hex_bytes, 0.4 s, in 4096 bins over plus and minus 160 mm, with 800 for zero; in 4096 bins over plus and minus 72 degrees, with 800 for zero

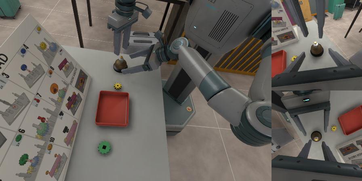R 1 431 518, 0 100 0, -59 0 -81, 46. L 44 504 506, -73 64 23, 30 0 95, 106. Base. Camera 553, 13 81 57, 99 -16 0

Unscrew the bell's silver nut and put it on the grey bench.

7FF7F387A804805852A338008008008008008002C0800800800
